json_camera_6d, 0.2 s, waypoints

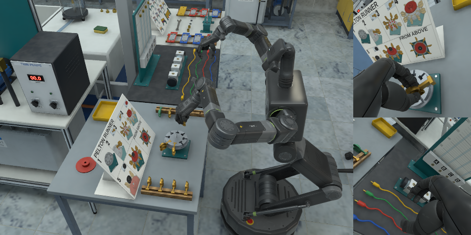R 173 -354 1832, 2 75 66, -99 -10 14, 42, tips 15 18 124, 24 75 125, 6 75 125, -10 41 66, -21 39 60. L 34 14 1572, 1 73 68, 94 -24 24, 4, tips 15 -37 125, 23 -55 125, 6 -57 126, -10 -43 56, -22 -42 51. Base. Camera 1210, -2 -75 -66
{"right": {"position": [0.173, -0.354, 1.832], "rotation": [-0.170, 0.655, -0.736, -0.985, -0.096, 0.142], "gripper": 0.042, "thumb": [0.015, 0.018, 0.124], "index": [0.024, 0.075, 0.125], "middle": [0.006, 0.075, 0.125], "ring": [-0.010, 0.041, 0.066], "little": [-0.021, 0.039, 0.060]}, "left": {"position": [0.034, 0.014, 1.572], "rotation": [-0.334, -0.640, 0.692, 0.942, -0.237, 0.236], "gripper": 0.004, "thumb": [0.015, -0.037, 0.125], "index": [0.023, -0.055, 0.125], "middle": [0.006, -0.057, 0.126], "ring": [-0.010, -0.043, 0.056], "little": [-0.022, -0.042, 0.051]}, "base": [0.000, 0.000, 0.000]}

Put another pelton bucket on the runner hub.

{"right": {"position": [0.172, -0.355, 1.831], "rotation": [-0.170, 0.656, -0.735, -0.985, -0.097, 0.142], "gripper": 0.042, "thumb": [0.015, 0.018, 0.124], "index": [0.024, 0.075, 0.126], "middle": [0.006, 0.075, 0.125], "ring": [-0.010, 0.041, 0.067], "little": [-0.021, 0.039, 0.059]}, "left": {"position": [0.042, 0.094, 1.508], "rotation": [-0.552, -0.561, 0.617, 0.834, -0.383, 0.398], "gripper": 0.000, "thumb": [0.016, -0.053, 0.119], "index": [0.023, -0.049, 0.122], "middle": [0.005, -0.049, 0.122], "ring": [-0.010, -0.042, 0.056], "little": [-0.022, -0.042, 0.051]}, "base": [0.000, -0.001, 0.001]}
